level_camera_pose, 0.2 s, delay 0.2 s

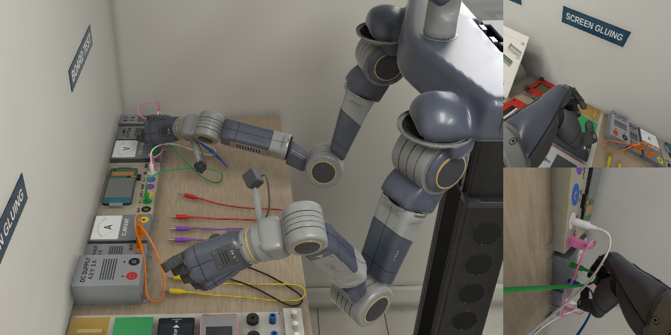R -256 926 1573, -24 44 87, -97 -1 -26, 11, tips 18 28 107, 17 66 107, 7 43 74, -10 40 65, -21 39 59. L -114 756 870, -52 59 62, 76 0 65, 14, tips 17 -27 106, 17 -68 108, 6 -44 74, -10 -40 66, -21 -39 60. Base. Camera 999, 0 55 84, 100 -1 0
R436731643476544587403499474011t500500500i500500500m500500500r500500500l500500500 L472689468448559562576500565014t500500500i500500500m500500500r500500500l500500500 B500500500

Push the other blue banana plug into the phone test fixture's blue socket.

R436730643476544587403500474010t499500500i500499501r500500501l500500501 L471689468448559562576500565014t499500500
